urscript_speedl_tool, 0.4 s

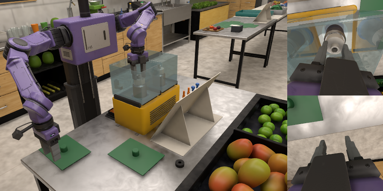R -370 573 681, 0 100 0, 77 -1 -63, 54. L -43 438 1096, 0 100 0, -84 0 -54, 42. Base. Camera 718, -2 45 89, 100 4 0

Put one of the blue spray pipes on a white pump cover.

speedl(in_tool([0.000, 0.000, 0.000, 0.00, 0.00, 0.00]), a=5) # right
rq_move(109) # right
speedl(in_tool([0.001, -0.001, -0.142, 0.00, -0.02, -0.02]), a=5) # left
rq_move(142) # left
set_base([0.000, 0.000, 0.000])
